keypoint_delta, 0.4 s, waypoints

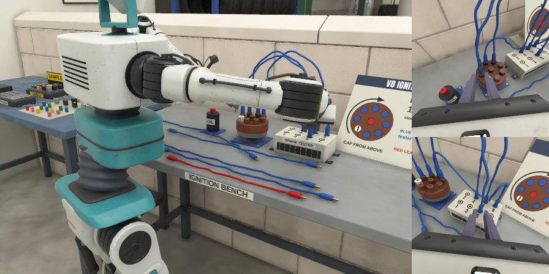R 356 404 1178, 22 60 77, 96 0 -27, 21. L 106 369 1375, 65 61 45, 57 0 -82, 24. Base. Camera 521, 0 34 94, 100 1 0

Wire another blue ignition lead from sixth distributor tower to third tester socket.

R456442475480531473491526480 L455449503432567466432557476 B500500500
